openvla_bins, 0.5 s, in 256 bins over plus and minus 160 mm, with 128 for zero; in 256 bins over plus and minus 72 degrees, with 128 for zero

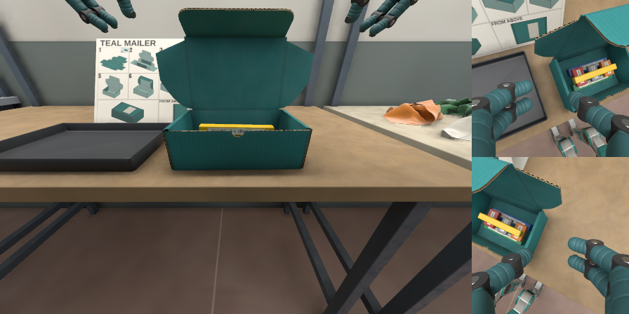R 216 -232 261, -32 64 70, 88 -7 47, 40, tips 0 -29 146, 12 28 146, -12 28 147. L -197 -233 253, 31 62 72, 91 2 -41, 40, tips 0 29 146, 12 -28 147, -12 -28 146. Base. Head 0 28. Camera 963, 0 -88 -47

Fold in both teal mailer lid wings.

123 114 155 138 80 108 82 128 128 128 128 128 128 128 128 128 120 120 153 139 175 151 82 128 128 128 128 128 128 128 128 128 128 128 128 128 128
